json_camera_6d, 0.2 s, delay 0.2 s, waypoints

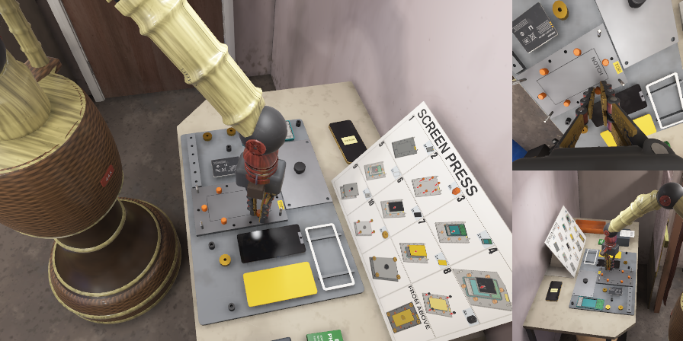R 6 92 822, -2 58 82, 97 21 -12, 12. Base. Camera 779, 2 -58 -82
{"arm": {"position": [0.006, 0.092, 0.822], "rotation": [0.241, -0.791, 0.562, 0.970, 0.208, -0.123], "gripper": 0.012}, "base": [0.000, 0.000, 0.000]}

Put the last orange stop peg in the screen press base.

{"arm": {"position": [0.006, 0.093, 0.825], "rotation": [0.249, -0.789, 0.561, 0.968, 0.213, -0.130], "gripper": 0.007}, "base": [0.001, 0.000, 0.000]}
